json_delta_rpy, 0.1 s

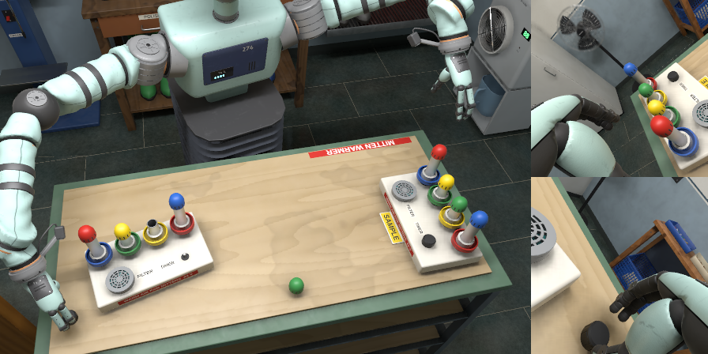R 604 -565 910, 0 0 -100, 99 15 0, 37, tips 13 15 104, 20 64 106, 5 64 105. L 553 360 1112, 0 0 -100, -100 0 0, 81, tips 13 10 103, 18 -89 104, 3 -90 105. Base. Camera 1092 -322 1806, -57 24 -79, 39 92 0

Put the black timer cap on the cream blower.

{}
